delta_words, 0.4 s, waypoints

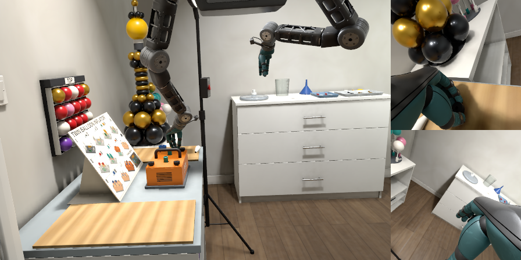R 341 82 1591, 0 100 0, 7 0 100, 96, tips 15 -12 123, 21 106 124, 4 106 125, -13 107 122. L -131 450 1621, 0 100 0, 68 0 -73, 18, tips 15 -29 125, 24 -61 125, 7 -63 126, -10 -41 64. Base. Camera 476, -1 22 98, 100 6 0

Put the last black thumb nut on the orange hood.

R down 1 tipaway 0 L left 10 up 20 near 30 ccw 10 close 15t501493498i500502500m499504498r500500496 B500500500
